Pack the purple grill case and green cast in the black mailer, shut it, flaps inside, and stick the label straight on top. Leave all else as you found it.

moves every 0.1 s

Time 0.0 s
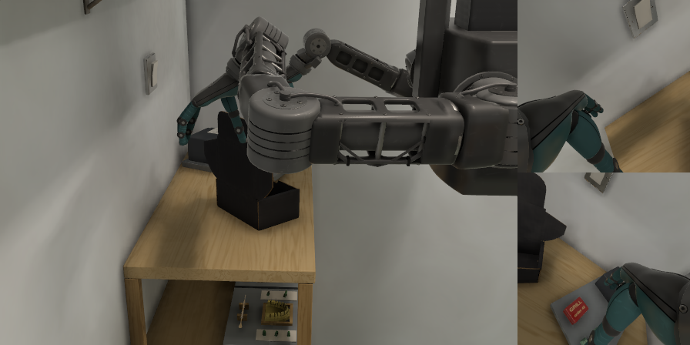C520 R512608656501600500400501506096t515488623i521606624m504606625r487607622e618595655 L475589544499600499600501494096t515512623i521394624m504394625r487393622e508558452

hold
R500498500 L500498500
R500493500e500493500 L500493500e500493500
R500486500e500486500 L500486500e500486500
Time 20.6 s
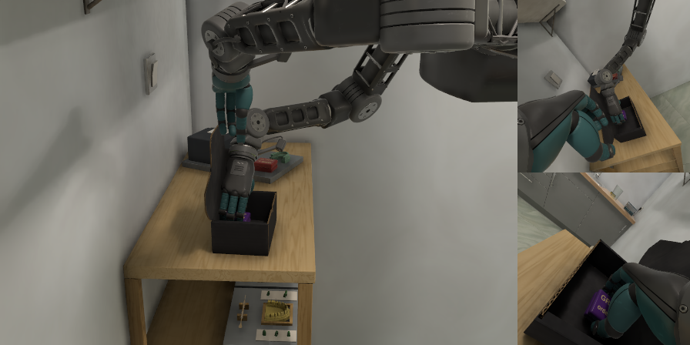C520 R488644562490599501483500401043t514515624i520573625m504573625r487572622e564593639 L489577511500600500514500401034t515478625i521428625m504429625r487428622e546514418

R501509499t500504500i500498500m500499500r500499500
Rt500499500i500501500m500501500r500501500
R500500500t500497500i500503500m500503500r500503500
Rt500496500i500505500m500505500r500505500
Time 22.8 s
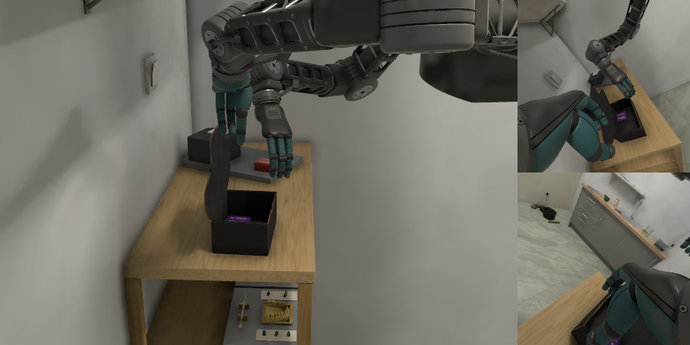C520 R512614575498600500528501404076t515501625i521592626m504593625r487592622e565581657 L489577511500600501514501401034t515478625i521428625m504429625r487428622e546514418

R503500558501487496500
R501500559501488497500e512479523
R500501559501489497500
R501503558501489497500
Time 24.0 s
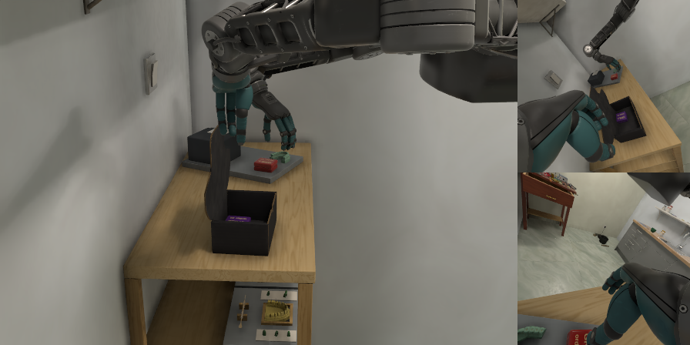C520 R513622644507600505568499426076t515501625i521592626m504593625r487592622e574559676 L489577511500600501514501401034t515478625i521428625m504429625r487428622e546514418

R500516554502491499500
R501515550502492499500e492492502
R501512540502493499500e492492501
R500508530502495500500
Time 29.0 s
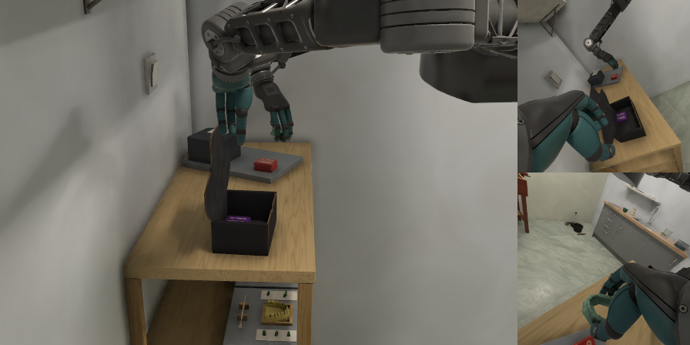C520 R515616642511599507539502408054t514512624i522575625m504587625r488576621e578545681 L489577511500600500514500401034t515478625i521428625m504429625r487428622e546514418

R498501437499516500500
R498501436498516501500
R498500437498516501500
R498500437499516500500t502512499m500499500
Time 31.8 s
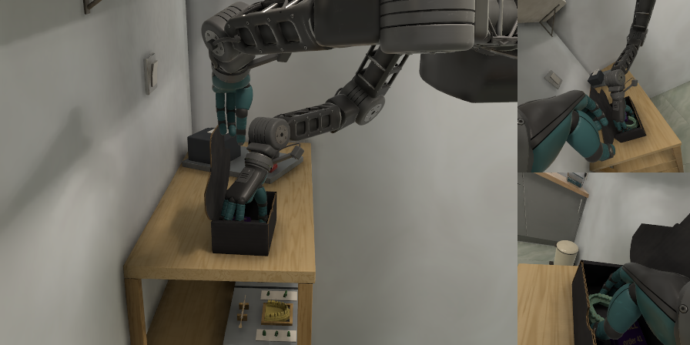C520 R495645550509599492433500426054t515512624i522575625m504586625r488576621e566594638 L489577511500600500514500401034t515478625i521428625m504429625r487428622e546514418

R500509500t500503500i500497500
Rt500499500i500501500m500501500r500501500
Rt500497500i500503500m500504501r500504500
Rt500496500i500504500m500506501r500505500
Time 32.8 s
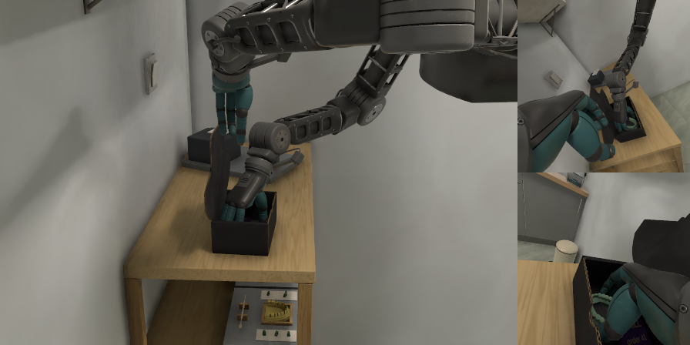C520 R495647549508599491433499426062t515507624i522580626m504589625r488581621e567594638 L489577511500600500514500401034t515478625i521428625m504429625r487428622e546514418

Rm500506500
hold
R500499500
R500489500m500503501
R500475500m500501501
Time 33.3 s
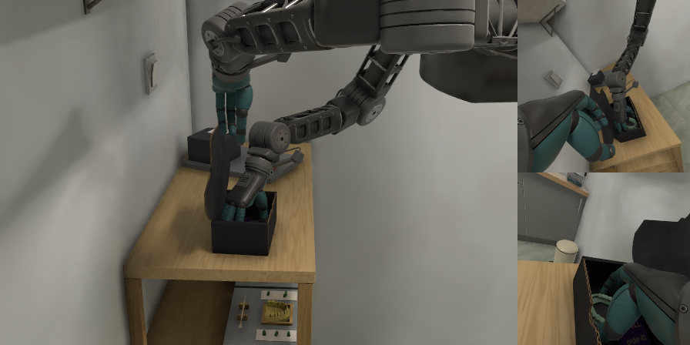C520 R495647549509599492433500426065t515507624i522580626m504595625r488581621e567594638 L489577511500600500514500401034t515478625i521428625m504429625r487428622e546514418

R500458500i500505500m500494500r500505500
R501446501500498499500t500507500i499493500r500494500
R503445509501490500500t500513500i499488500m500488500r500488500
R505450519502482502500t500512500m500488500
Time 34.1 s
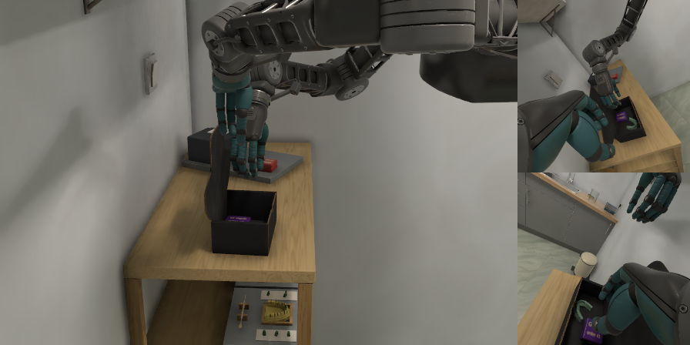C520 R498610562504600498470499405034t515521624i521568625m504572625r488570621e558580653 L489577511500600501514501401034t515478625i521428625m504429625r487428622e546514418

R506478523501477503500t500502500m500500499
R504484518501483502500t500506499i500497500m500500499
R502492510501490500500t500502500i500500501m500499500
Rt500505499i500498500m500497500
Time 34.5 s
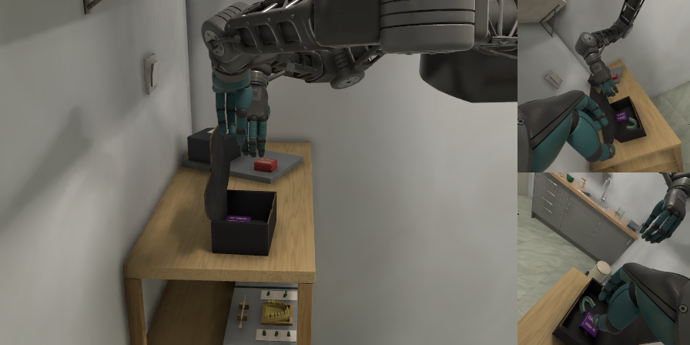C520 R500603569500600500494500400028t515525624i521567625m504571625r488569621e556575658 L489577511500600501514501401034t515478625i521428625m504429625r487428622e546514418

Rt500499500i500502500m500498501
hold
B500500499
B500499490
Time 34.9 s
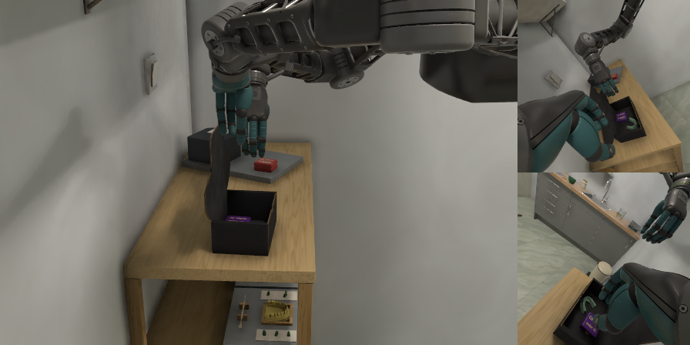C520 R500603570501600500496501400028t515526624i521569625m504569626r488569621e556575657 L489577511500600500514500401034t515478625i521428625m504429625r487428622e546514418

B500496474
B499493457
B499490443
R501500501 B499488435
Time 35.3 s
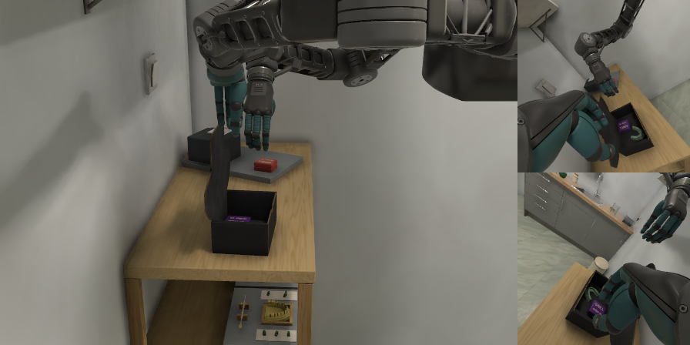C520 R504603584501600500485501401028t515525624i521569625m504569626r488569621e569575665 L487577527500600500502500400034t515478625i521428625m504429625r487428622e532514428

B500488433
B501490438
B501492448
B500494463
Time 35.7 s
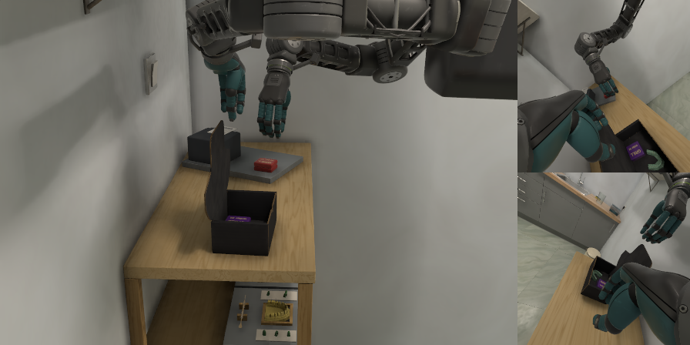C520 R512603604501600500469500405028t515525624i521569625m504569626r488569621e592575674 L485577551500600500486500401034t515478625i521428625m504429625r487428622e513514448

B500497481
hold
hold
hold
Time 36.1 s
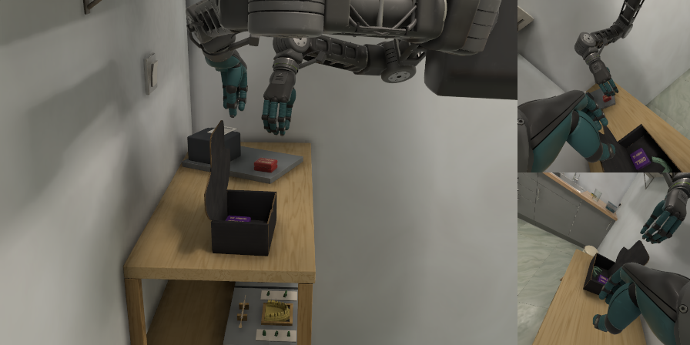C520 R515603609501600500464500407028t515525624i521569625m504569626r488569621e596575675 L486577557500600500481500402034t515478625i521428625m504429625r487428622e510514451

hold
hold
hold
hold
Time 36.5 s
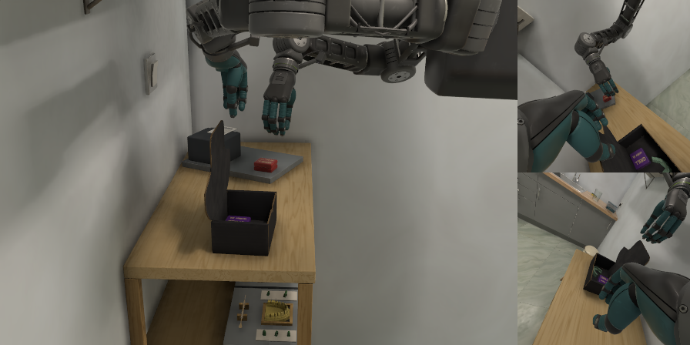C520 R515603609501600500464501407028t515525624i521569625m504569626r488569621e596575675 L486577557500600500481500402034t515478625i521428625m504429625r487428622e510514451

R494498494500494500500 L499500497500504501500
R487497488500487500500 L497500493501509502500
R479496481500480500500 L495499488502514503500
R476495478500475500500 L494500485502517503500
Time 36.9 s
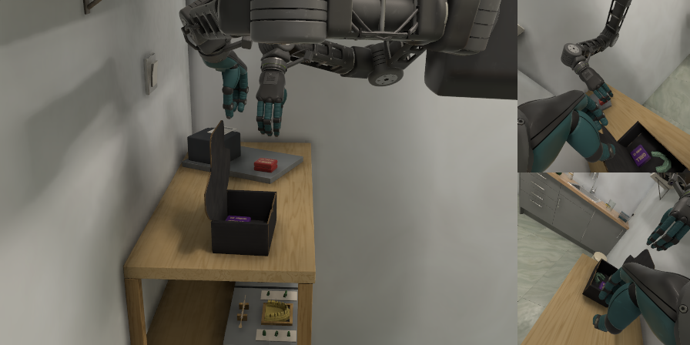C520 R509602604501600500485500401028t515525624i521569625m504569626r488569621e586576670 L485577554497600502467501406034t515478625i521428625m504429625r487428622e510516450

R473493475500472501500 L494501483502520503500
R473493474500472501500 L493501482502521504500
R474494476500472501500 L493504481502522504500e501504498
R475496479499472502500 L493508481503522504500
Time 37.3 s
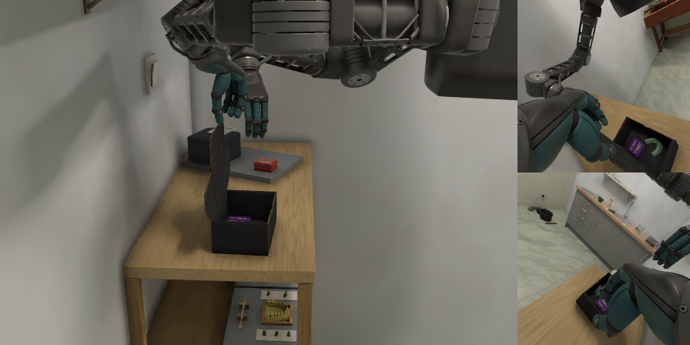C520 R498600593500600499526499404028t515525624i521569625m504569626r488569621e565574658 L482578546493600507439501421034t515478625i521428625m504429625r487428622e511519449

R477498483498472503500 L492514480503522503500
R479500486498472504500 L491520479503521503500
R481503490497472505500 L491529478503520503500
R483505494495473506500 L491536477503519503500e499513502
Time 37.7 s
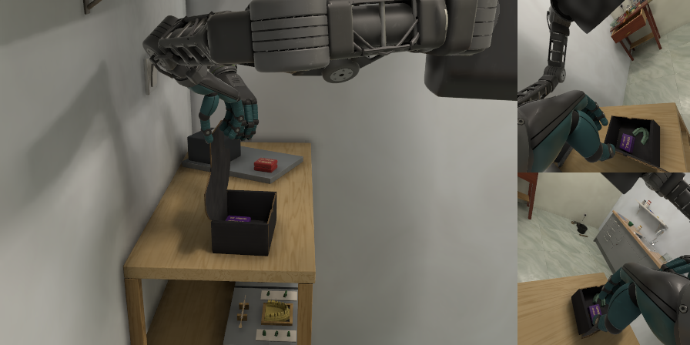C520 R489600588495600493563498422028t515525624i521569625m504569626r488569621e551568646 L478588537492599514418501442034t515478625i521428625m504429625r487428622e511524449

R484506497495473507500e481480486 L492538478503518503500e498513503
R485507498495474507500e481475491 L492536481503516502500e498513504
R487506499496479506500e484477494 L493529485502513502500
R491504499497485504500e489483495 L495520489501509501500
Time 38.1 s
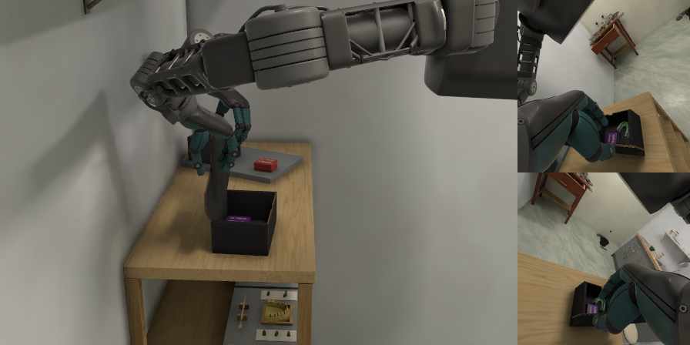C520 R483603586490598484585500448028t515525624i521569625m504569626r488569621e544559642 L475602530492598519408500461034t515478625i521428625m504429625r487428622e510530450

R496502499498492502500e494490497 L498510494500505501500
R498501500499497501500
L500500500500500500500
hold
R500501500 L500501500
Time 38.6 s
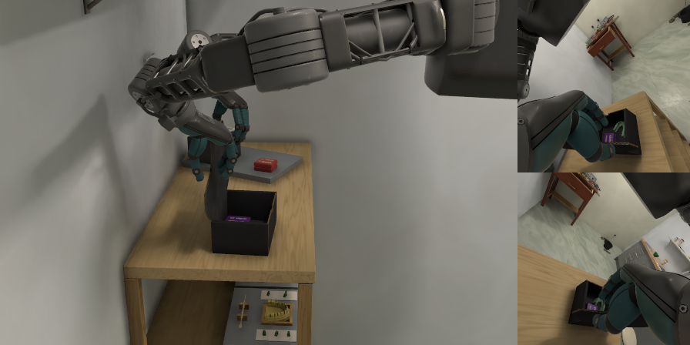C520 R482603586490598482588500452028t515525624i521569625m504569626r488569621e542556641 L475603529493598519407500464034t515478625i521428625m504429625r487428622e510531451

R500508499e499499500 L500508499
R499517498e498498499 L500517498
R498521498e498500496 L500521497
R499520497 L499520498
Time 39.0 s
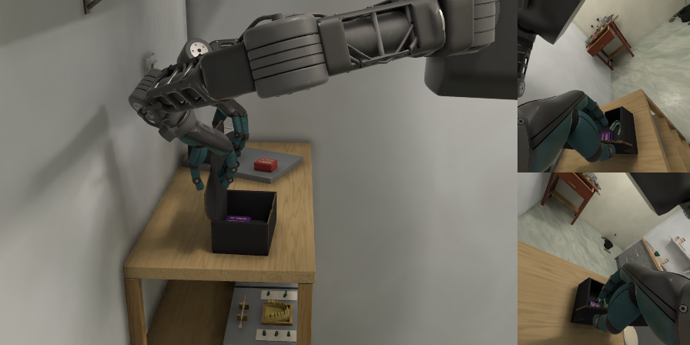C520 R482609585490598482588500452028t515525624i521569625m504569626r488569621e542556640 L475609528493598519407500464034t515478625i521428625m504429625r487428622e509533451

R499513498 L499512498500499500500
L500505500
L500500500
Rt500503501i500495500m500494500r500495500 Lt500494500i500505500m500505500r500505500
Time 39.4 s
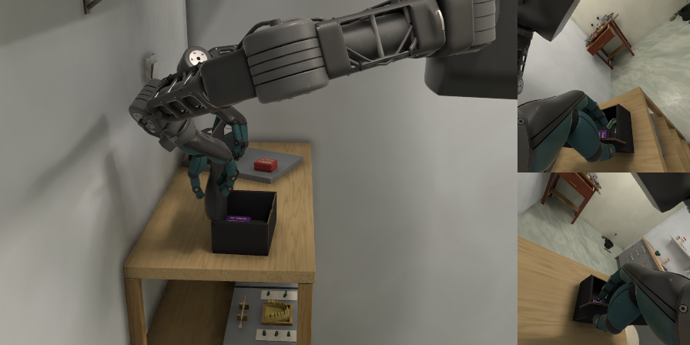C520 R481612585490598482588500452028t515525624i521569625m504569626r488569621e542557639 L474612528493598519407500463034t515478625i521428625m504429625r487428622e509534452

hold
Rt500504500i500495500m500494500r500495500 Lt500494500i500505500m500505500r500505500
Rt500506500i500495500m500494500r499500500 Lt500495500i500506500m500505500r500505500
Ri500495500m500494500r500501500 Lt500495500i500505500m500505500r500505500
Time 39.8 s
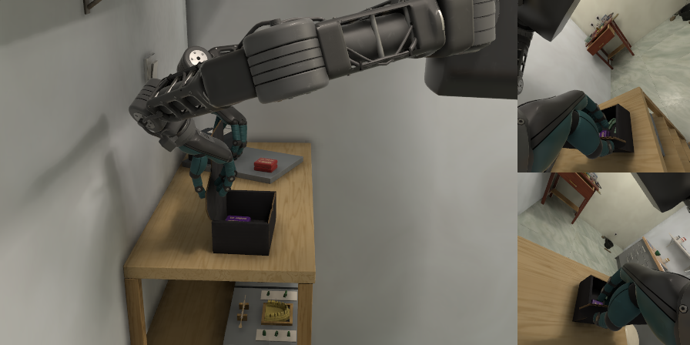C520 R481612585490598482588500452017t515530625i521563625m504561626r487565622e542557639 L474612528493598519407500463021t515471625i521435626m504435625r487434622e509534452

Rt500505500i500495500m500494500 Lt500495500i500506500m500505500r500505500
Rt500505500i500495500m500494500 Lt500495500i500506500m500505500r500505500
Rt499505500i500495500m500494500 Lt500499500i500506500m500505500r500502500
Rt500501500i500494500m500499499 Li500506500m500505500r500499500
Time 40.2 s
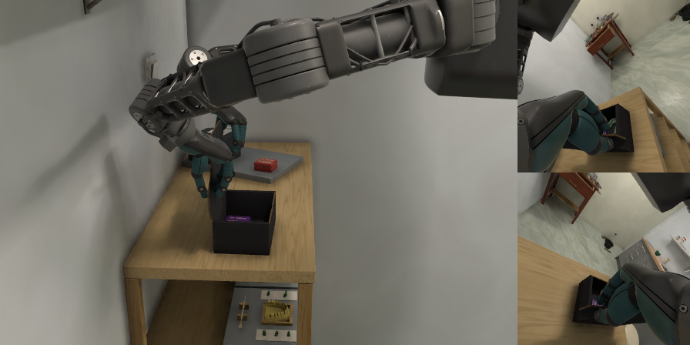C520 R481612585490598482588500452007t515534625i521556626m504556627r488566622e542557639 L474612528493598519407500463010t515468625i521442626m504441625r487439622e509534452

Ri500494500 Li500506500m500505500r500499500
Rt501508498i500498499m500495498r500499500 Li500506500m500505500
Rt501516495i500495497m500492498r500498500 Lm500505500
Rt502522491i499492495m501490496r500497499 Lt501490498i500505498m500501499r500502499
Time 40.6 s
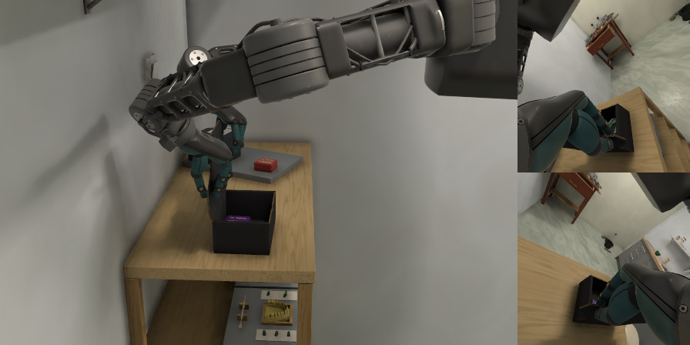C520 R481612585490598482588500452001t515537625i521551625m503555627r488565622e542557639 L474612528493598519407500463006t515469625i521448626m504447626r487438622e509534452

Rt502521491i499492496m501490495r500497499 Lt502481494i499508496m500502498r501503499
Rt502520492i499492496m501489495 Lt503476491i499509495m500504496r501503499
Lt502480492m500507496
Rr500499500 Li500511495m501509496r500502499
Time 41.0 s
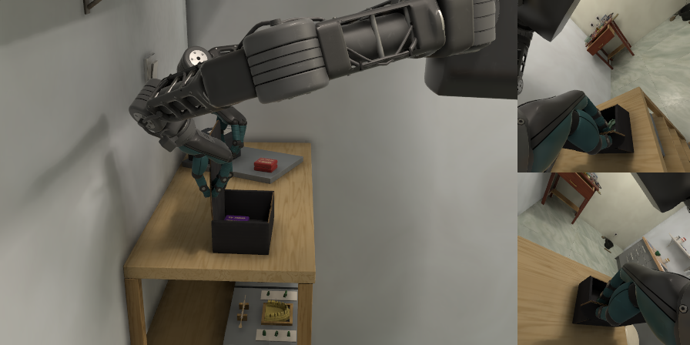C520 R481612585490598482588500452000t515539624i520551624m503554626r488562621e542557639 L475612528493598519407500463000t515462624i520451624m504445625r488440621e509534452

Lt502482493
Li499511495
R500500500501501500500 Lr500501500
R502500499500506500500 L501500500500495500500
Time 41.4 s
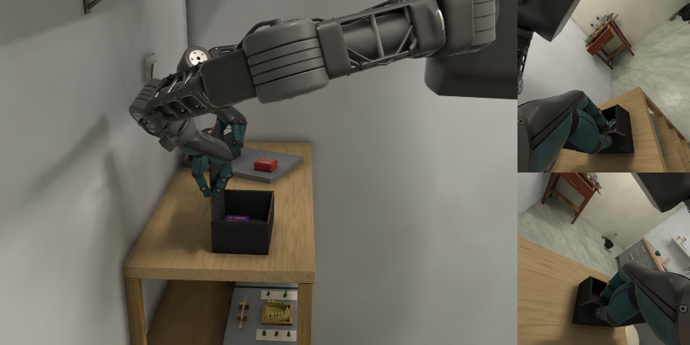C520 R481612585490598482588500452000t515539624i520551624m503554626r488561621e542557639 L475612528493598519407500463000t515463624i522452624m505446625r488440621e509534452

R504500497500513500500 L502500500500489500500
R507501495500520500500 L505500501500483500500
R509501493500525500500 L508500501500478501500
R510500492499528500500 L510499502500475500500
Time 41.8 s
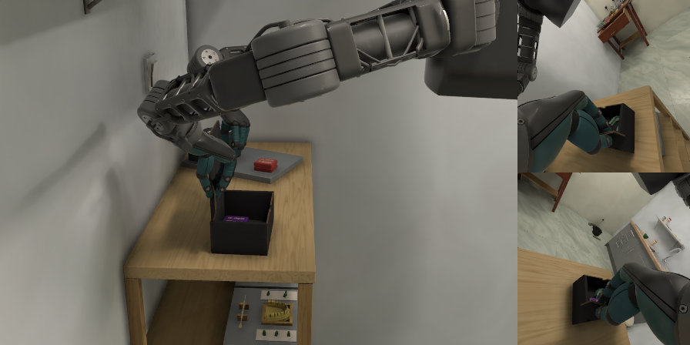C520 R484612583485598486572501431000t515539624i520551624m503554626r488561621e547562646 L476612528488598517417500443000t515463624i522452624m505446625r488440621e513534446

R510500490499529500500 L511499503500475500500e516494478
R509500489500529500500e520510521 L510499505500475500500e513493482
R508500487500529500500e518507518 L509499507500475500500e512494485
R506501486499529500500 L508500508500474500500e511494487
